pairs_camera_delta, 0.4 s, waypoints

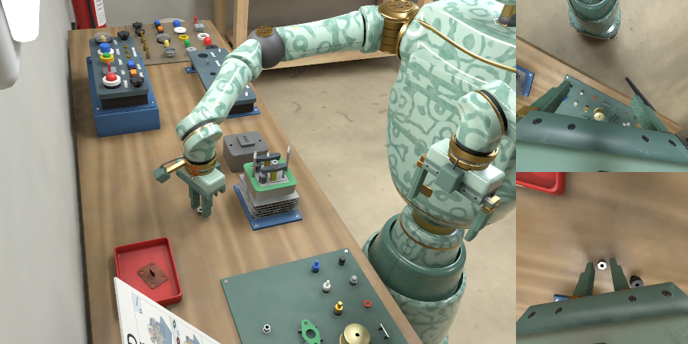R -129 79 1008, -7 75 65, -71 -50 50, 28. L 324 70 787, -7 76 65, 59 56 -58, 110. Base. Camera 740, 6 -76 -65

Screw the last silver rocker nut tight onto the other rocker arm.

R: position x=-1 y=+5 z=+4 rotation rx=+0.0 ry=+0.0 rz=+0.0 | L: position x=+0 y=+0 z=+0 | base forward=+0 left=+0 turn_left=+0.0
